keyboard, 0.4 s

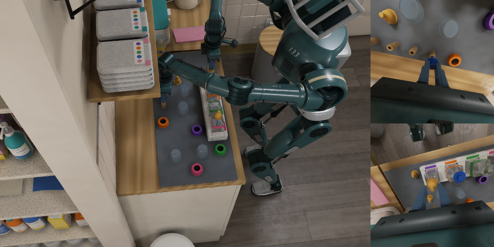R 122 1237 1050, 0 100 0, 11 0 -99, 28. L -76 1310 940, -8 100 -1, 11 0 -99, 14. Base. Camera 2290, 1 85 52, 100 -1 0

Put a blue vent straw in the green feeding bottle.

R> d1 r29 w22 e7 z3 L> r23 x5
